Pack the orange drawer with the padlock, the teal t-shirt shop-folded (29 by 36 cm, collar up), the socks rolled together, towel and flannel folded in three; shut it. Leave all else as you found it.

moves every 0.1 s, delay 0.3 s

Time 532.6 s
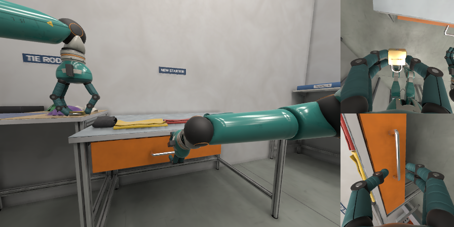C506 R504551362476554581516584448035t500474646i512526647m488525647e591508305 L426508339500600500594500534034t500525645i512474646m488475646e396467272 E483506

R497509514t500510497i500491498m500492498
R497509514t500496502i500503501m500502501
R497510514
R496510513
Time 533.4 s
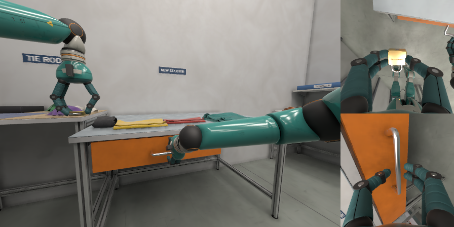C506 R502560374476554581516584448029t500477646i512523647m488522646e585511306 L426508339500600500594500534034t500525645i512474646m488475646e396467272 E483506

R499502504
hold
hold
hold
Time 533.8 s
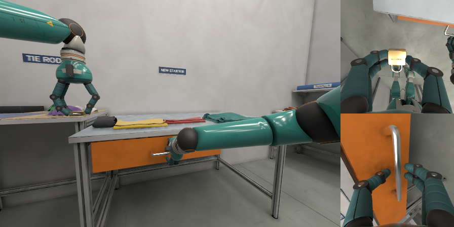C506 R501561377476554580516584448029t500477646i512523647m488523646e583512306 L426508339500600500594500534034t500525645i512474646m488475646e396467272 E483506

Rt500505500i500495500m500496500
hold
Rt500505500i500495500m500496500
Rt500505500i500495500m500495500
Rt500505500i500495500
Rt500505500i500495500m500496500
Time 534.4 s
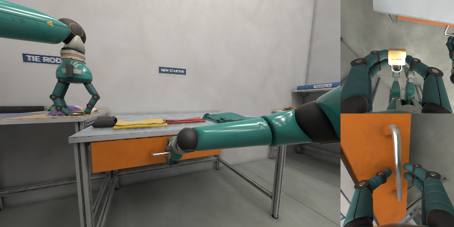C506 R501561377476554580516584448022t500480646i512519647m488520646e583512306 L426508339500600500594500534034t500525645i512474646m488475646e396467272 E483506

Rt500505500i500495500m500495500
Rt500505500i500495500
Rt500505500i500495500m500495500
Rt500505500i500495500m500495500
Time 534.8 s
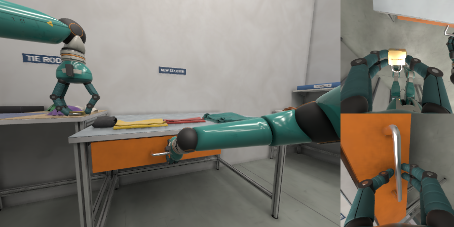C506 R501561377476554581516584448012t500486646i512514647m488515646e583512306 L426508339500600500594500534034t500525645i512474646m488475646e396467272 E483506

Rt500505500i500495500m500495500
Ri500495500m500495500
Rm500495500
Rt500504498i500498499m500498499
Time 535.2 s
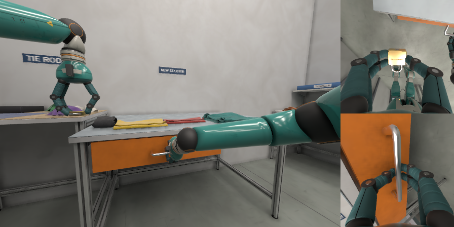C506 R501561377476554581516584448000t500493646i512508647m488509647e583512306 L426508339500600500594500534034t500525645i512474646m488475646e396467272 E483506

Rt500512493i500492495m500493496
Rt500521487i500485491m500486492
Rt500524484i500482489m500483490
hold
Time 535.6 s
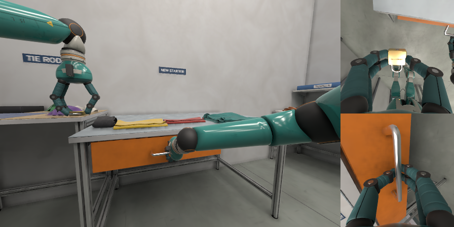C506 R501561377476554581516584448000t500494646i512505647m488506646e583511306 L426508339500600500594500534034t500525645i512474646m488475646e396467272 E483506

Rt500521486i500483491m500485492
Rt500521487
hold
hold
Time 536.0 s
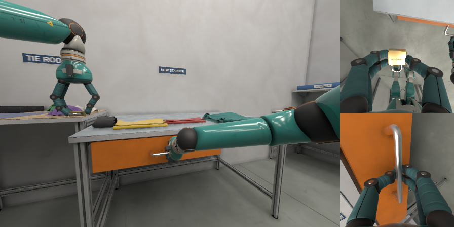C506 R501561377476554581516584448000t500498643i512502645m488503644e583511306 L426508339500600500594500534034t500525645i512474646m488475646e396467272 E483506

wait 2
R501500496
R502500493
R503500490499500500500t500521486
R504500486498500500500
R505499483498500499500
R505499482498500499500
R505499483497500499500
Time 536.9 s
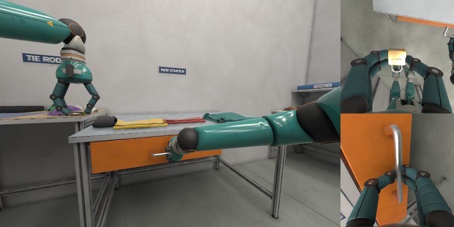C506 R502561375476555580516584447000t500498643i512502645m488503644e585511306 L426508339500600500594500534034t500525645i512474646m488475646e396467272 E483506

R505499483
R505499483498500500500
R505499483497500500500
R505499483497500499500 Lt500475491m500523491
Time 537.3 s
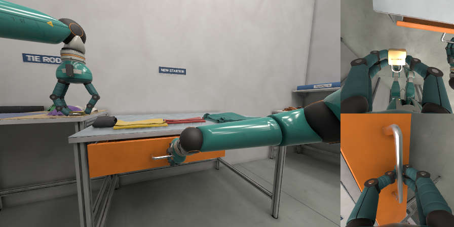C506 R504561368477558578517582445000t500499643i512502645m488503644e588511305 L426508339500600500594500534034t500525645i512474646m488475646e396467272 E483506

R505499483498500499500
R505499483498500499500
R505498483498500499500
R505498483497500500500 Lm500521492
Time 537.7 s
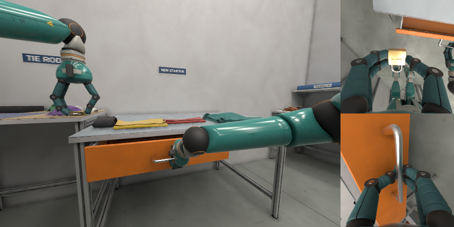C506 R505561362477561576517580442000t500499643i512502645m488503644e590511304 L426508339500600500594500534034t500526645i512475646m488475646e396467272 E483506

R505498483497500500500
R505498483498500499500
R505498483498500499500t500520487
R505498483498500499500
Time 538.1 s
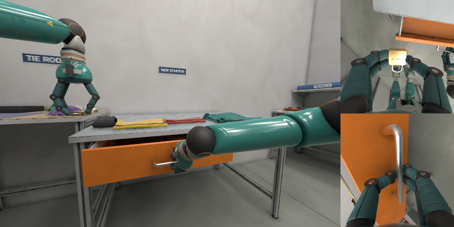C506 R508561354478564574518577439000t500499643i512502645m488503644e593510303 L426508339500600500594500534034t500526645i512475646m488475646e396467272 E483506

R504498483497500499500
R504498484497500499500 Lt500475491i500521493m500520493
R505498484496500499500
R505498483496500499500
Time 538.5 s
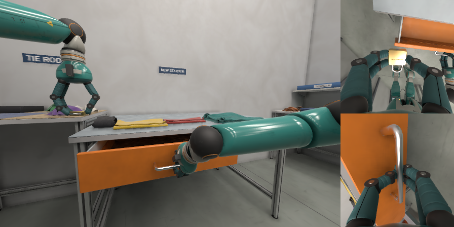C506 R509561348479566572519575437000t500499643i512503645m488503644e594510302 L426508339500600500594500534034t500526645i512475646m488475646e396467272 E483506

R505497483496500499500
R505497483496499499500
R505497483496500499500
R504497483496500499500
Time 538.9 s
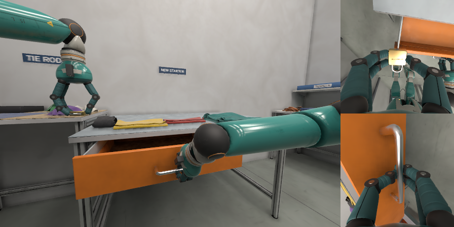C506 R511562342480570568520571433000t500499643i512503645m488503644e596509301 L426508339500600500594500534034t500526645i512475646m488475646e396467272 E483506

R504497483496500499500
R504497484496500499500
R505497483496500499500
R505496483495500499500
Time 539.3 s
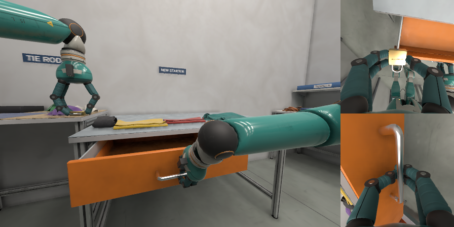C506 R513562336481574564521567429000t500499643i512503645m488503644e598509300 L426508339500600500594500534034t500526645i512475646m488475646e396467272 E483506

R504496483496500498500
R504496484497500499500
R504496484496500499500
R504497483496500499500
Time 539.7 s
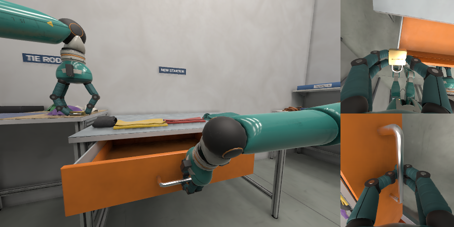C506 R515562329483579559522562425000t500500643i512503645m488504645e598508300 L426508339500600500594500534034t500526645i512475646m488475646e396467272 E483506

R504497483496500499500
R504496483496500499500
R504497484
R503497487498499500500m500484492
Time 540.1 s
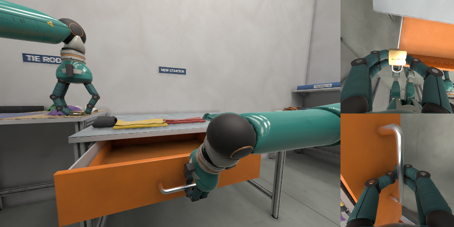C506 R516562323484582555523557421000t500500643i512503645m488504645e599508300 L426508339500600500594500534034t500526645i512475646m488475646e396467272 E483506

R503497490
R502497493499500499500
hold
Rt500520487
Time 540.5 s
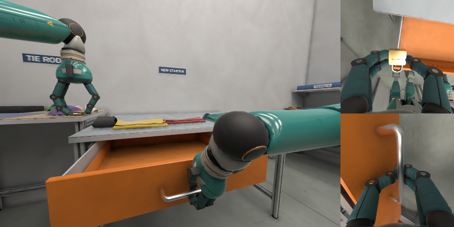C506 R518562318484584552524555420000t500500643i512503645m488503645e600508299 L426508339500600500594500534034t500526645i512475646m488475646e396467272 E483506

R500497498
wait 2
B499500500
B497500500
B496500500
B494500500
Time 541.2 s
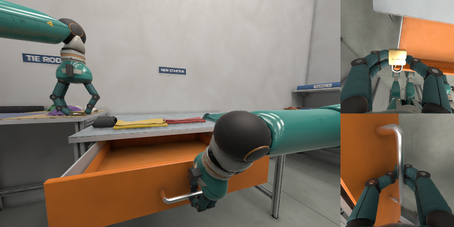C506 R518562317485584552524554420000t500500643i512503645m488503645e600509299 L426508339500600500594500534034t500526645i512475646m488475646e396467272 E483506

B493500500
B492500500
B491500500
B491500500
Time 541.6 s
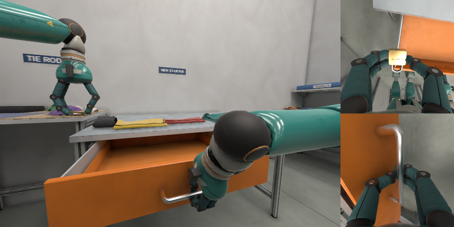C506 R518562317485584552524554420000t500500643i512503645m488503645e600509299 L426508339500600500594500534034t500526645i512475646m488475646e396467272 E483506

B490501500
B490501500
B490500500
B490500500
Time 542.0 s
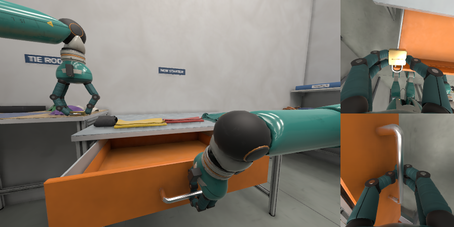C506 R518562317485584552524554420000t500500643i512503645m488503645e600509298 L426508339500600500594500534034t500526645i512475646m488475646e396467271 E483506

B490500500
B491500500
B492500500
B493500500
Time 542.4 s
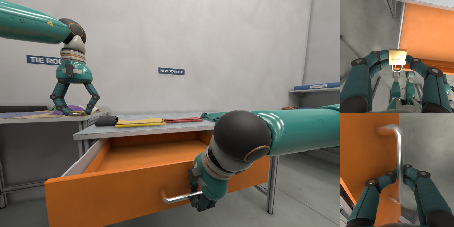C506 R518562317485584552524554420000t500500643i512503645m488503645e600509298 L426508339500600500594500534034t500526645i512475646m488475646e396467271 E483506

B494500500
B496500500
B497500500
hold
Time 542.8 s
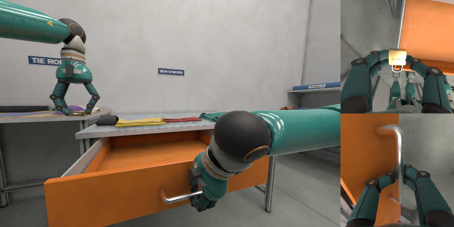C506 R518562317485584552524554420000t500500643i512503645m488503645e600509299 L426508339500600500594500534034t500526645i512475646m488475646e396467272 E483506

hold
B499500500
B497500500
B495500500
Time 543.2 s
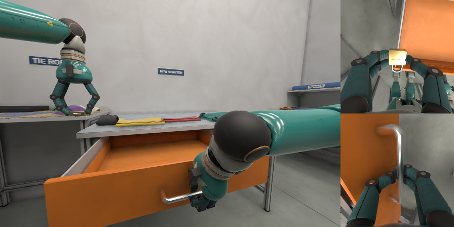C506 R518562317485584552524554420000t500500643i512503645m488503645e600509299 L426508339500600500594500534034t500526645i512475646m488475646e396467272 E483506

B494500500
B493501500
B492501500
B491500500
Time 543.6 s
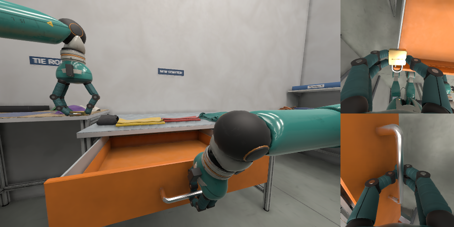C506 R518562317485584552524554420000t500500643i512503645m488503645e600509299 L426508339500600500594500534034t500526645i512475646m488475646e396467272 E483506

B490500500
B490500500
B490500500
B490500500
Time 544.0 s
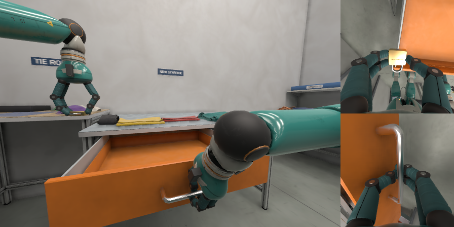C506 R518562317485584552524554420000t500500643i512503645m488503645e600509299 L426508339500600500594500534034t500526645i512475646m488475646e396467272 E483506

B490500500
B491500500
B492500500
B493500500
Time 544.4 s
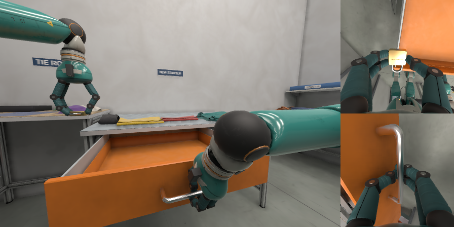C506 R518562317485584552524554420000t500500643i512503645m488503645e600509299 L426508339500600500594500534034t500526645i512475646m488475646e396467272 E483506

B494500500
B495501500
Lm500519494 B496501500
hold
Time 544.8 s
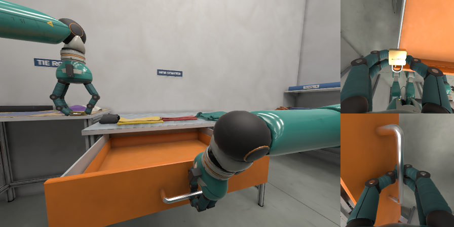C506 R518562317485584552524554420000t500500643i512503645m488503645e600509299 L426508339500600500594500534034t500526645i512475646m488475646e396467272 E483506

hold
B499499500
B497500500
B495500500
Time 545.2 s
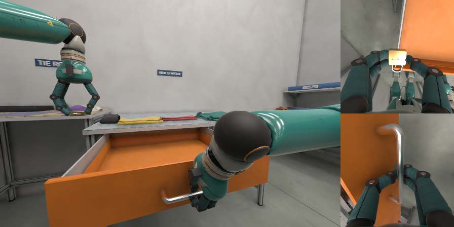C506 R518562317485584552524554420000t500500643i512503645m488503645e600509299 L426508339500600500594500534034t500526645i512475646m488475646e396467272 E483506

B494500500
B493500500
B492500500
B491500500
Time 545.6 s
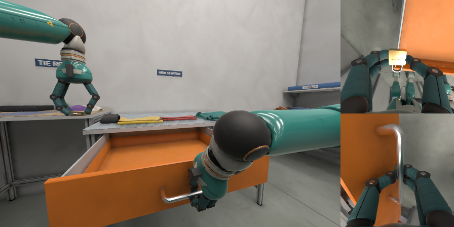C506 R518562317485584552524554420000t500500643i512503645m488503645e600509299 L426508339500600500594500534034t500526645i512475646m488475646e396467272 E483506

B490500500
B490501500
B490501500
B490500500
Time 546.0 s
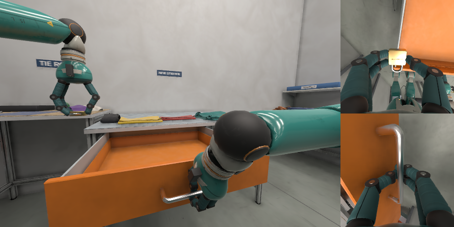C506 R518562317485584552524554420000t500500643i512503645m488503645e600509299 L426508339500600500594500534034t500526645i512475646m488475646e396467272 E483506

B490500500
B491500500
B492500500
B493500500
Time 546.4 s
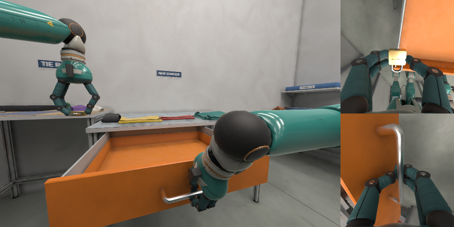C506 R518562317485584552524554420000t500500643i512503645m488503645e600509299 L426508339500600500594500534034t500526645i512475646m488475646e396467272 E483506

B494500500
B496500500
B497500500
Rm500484491
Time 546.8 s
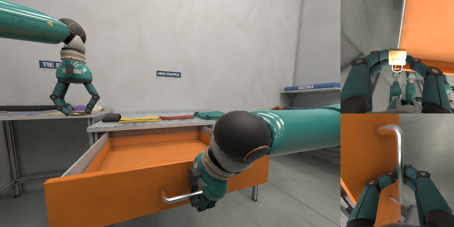C506 R518562317485584552524554420000t500500643i512503645m488503645e600509299 L426508339500600500594500534034t500526645i512475646m488475646e396467272 E483506

B498500500
B496500500
B495500500
B495500500
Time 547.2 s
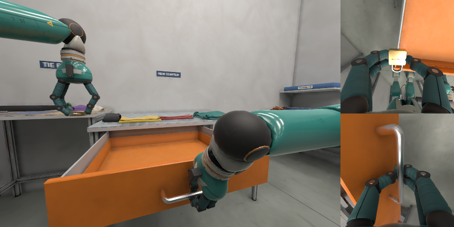C506 R518562317485584552524554420000t500500643i512503645m488503645e600509299 L426508339500600500594500534034t500526645i512475646m488475646e396467272 E483506

hold
hold
hold
R500500500t500513492i500487494m500489495
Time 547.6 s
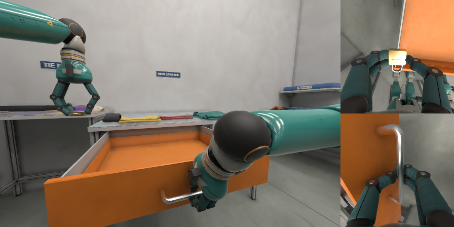C506 R518562317485584552524554420000t500500643i512503645m488503645e600509299 L426508339500600500594500534034t500526645i512475646m488475646e396467272 E483506

Rt500501499i500497499m500498499
Rt500490502i500507501m500507501
Rt500482502i500515501m500516501
Rt500482502i500516501
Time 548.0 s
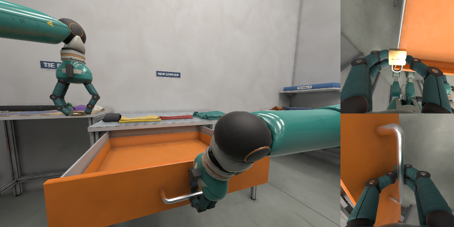C506 R518562317485584552524554420000t500499643i512503645m488504645e600509299 L426508339500600500594500534034t500526645i512475646m488475646e396467272 E483506

Rm500511501
hold
Rt500495500
hold
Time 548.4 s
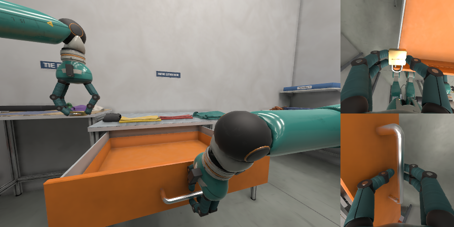C506 R518562317485584552524554420019t500482645i512518646m488518646e600509299 L426508339500600500594500534034t500526645i512475646m488475646e396467272 E483506

Rt500496500
hold
hold
hold
Rt500497501
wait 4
R500496500499500499500
R501493497497500499500
R502489494495500499500
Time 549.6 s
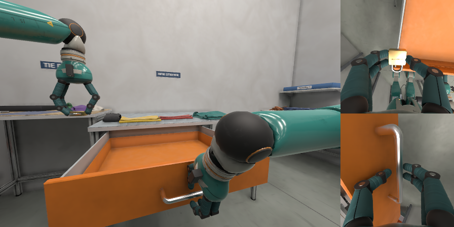C506 R518562317485584552524554420024t500479645i512520647m488519646e600509299 L426508339500600500594500534034t500526645i512475646m488475646e396467272 E483506

R504485491494500498500t500501500
R505481490492500497500
R506480491489500496500t500502499
R507479491488500496500
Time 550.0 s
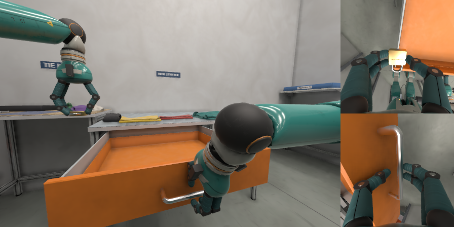C506 R519558315486587548525550417026t500476646i512520647m488519646e600506301 L426508339500600500594500534034t500526645i512475646m488475646e396467272 E483506

R508479493488500496500t500501500
R507479496488500497500
R507479500489500497500
R506478502491500497500
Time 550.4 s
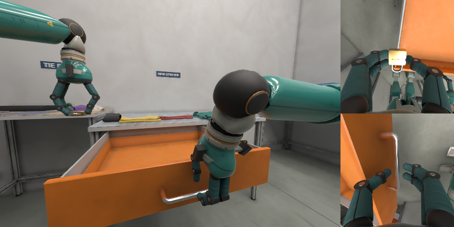C506 R521550310490594534527535410024t500478645i512520647m488520646e600497304 L426508339500600500594500534034t500526645i512475646m488475646e396467272 E483506

R507478505493500497500
R507478508493500498500
R507479509493500498500
R507479509494500498500
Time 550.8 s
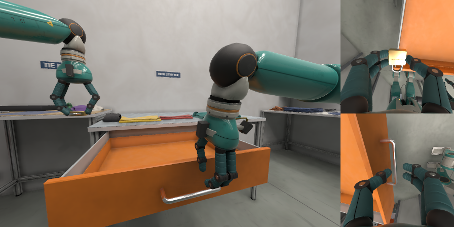C506 R524540310495598519528520406024t500479646i512520647m488520646e602489305 L426508339500600500594500534034t500526645i512475646m488475646e396467272 E483506

R507479510494500498500
R506481511494499498500
R504483511496500499500
R504484512498500499500
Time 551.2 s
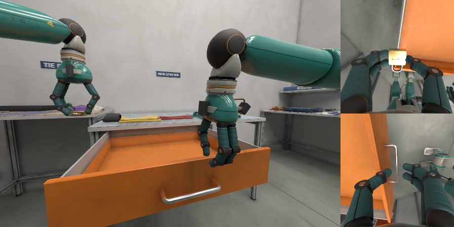C506 R528530314498600508528508404024t500479646i512520647m488520646e603483305 L426508339500600500594500534034t500526645i512475646m488475646e396467272 E483506

R503484513
R502484515499500500500
R502485516
R501486518499500499500e497488503
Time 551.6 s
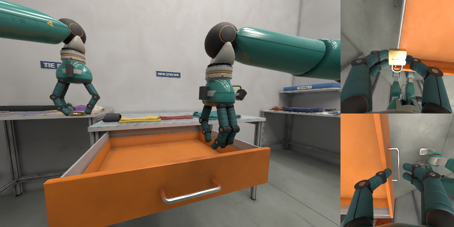C506 R530523319499600504529504404024t500479646i512520647m488520646e602479306 L426508339500600500594500534034t500526645i512475646m488475646e396467272 E483506

R500486520499500499500e495485504
R499486521499500500500e492489505
R499488521499500500500e492494505
R498489521e492493505
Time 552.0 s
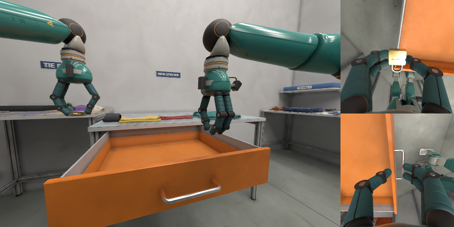C506 R531517326500600502529502404024t500479646i512520647m488520646e601474308 L426508339500600500594500534034t500526645i512475646m488475646e396467272 E483506

R498490520499500499500e491488505
R498493515
R498495511
R500499506
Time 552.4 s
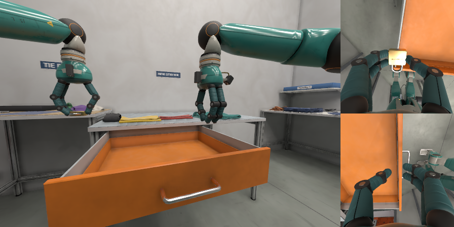C506 R530511336500600500529500404024t500479646i512520647m488520646e597471310 L426508339500600500594500534034t500526645i512475646m488475646e396467272 E483506

R500499502
hold
hold
hold
